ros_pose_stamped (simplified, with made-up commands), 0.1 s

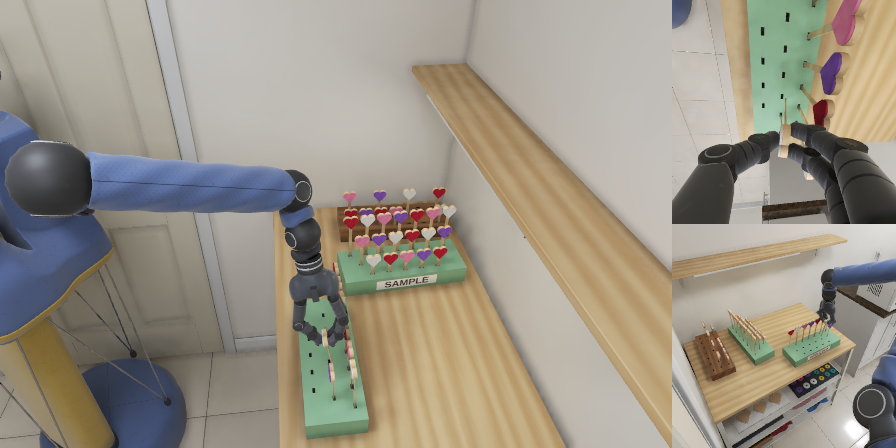R 97 -963 233, -15 -27 -95, 58 -81 14, 7, tips 0 -15 177, 15 15 178, -15 14 178. Base. Camera -531 -1324 1119, 70 37 -61, 47 -88 0
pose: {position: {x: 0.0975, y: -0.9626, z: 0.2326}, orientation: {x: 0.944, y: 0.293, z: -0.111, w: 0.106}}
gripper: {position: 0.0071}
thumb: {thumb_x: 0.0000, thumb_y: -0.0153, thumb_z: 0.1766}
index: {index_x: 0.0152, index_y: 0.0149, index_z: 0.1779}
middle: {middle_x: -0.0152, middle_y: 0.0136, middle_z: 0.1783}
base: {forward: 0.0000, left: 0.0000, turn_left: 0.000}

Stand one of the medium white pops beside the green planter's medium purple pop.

pose: {position: {x: 0.0963, y: -0.9631, z: 0.2279}, orientation: {x: 0.943, y: 0.294, z: -0.112, w: 0.106}}
gripper: {position: 0.0000}
thumb: {thumb_x: 0.0000, thumb_y: -0.0068, thumb_z: 0.1735}
index: {index_x: 0.0152, index_y: 0.0081, index_z: 0.1752}
middle: {middle_x: -0.0152, middle_y: 0.0057, middle_z: 0.1753}
